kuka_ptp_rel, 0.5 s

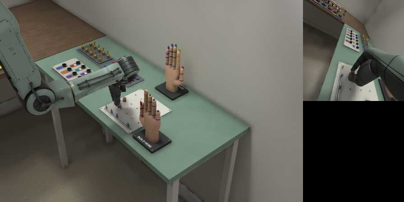R joints -11 6 87 36 -83 -76, 482 210 61, 0 1 -100, 7 100 1, 1, tips 19 42 148, 21 72 150, 8 53 80, -13 49 72. Torso joints 760. Base. Camera 75 -1067 1066, 32 73 -60, 91 -41 0

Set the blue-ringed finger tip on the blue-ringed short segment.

PTP_REL {A1 8.84, A2 -4.36, A3 19.78, A4 -3.46, A5 -4.52, A6 19.83}
GRIP(0.0)
SET_middle({middle_x 0.1, middle_y 1.1, middle_z -2.8})
SET_ring({ring_x 0.0, ring_y 0.8, ring_z -2.9})
